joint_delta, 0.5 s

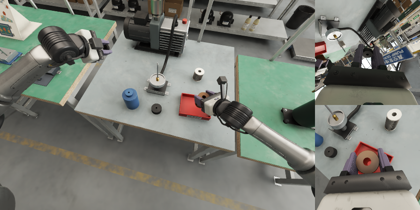R joints 59 44 -73 112 -143 43 37, 572 -102 110, 64 53 -56, 63 -77 0, 50. L joints 60 62 -48 112 -122 61 155, 601 323 261, 76 -23 -60, 64 42 65, 24. Torso joints 291. Camera 222 16 621, 45 12 -88, 25 -97 0

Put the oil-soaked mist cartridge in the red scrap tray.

R479475488469463481511495 L499501500501500500500476
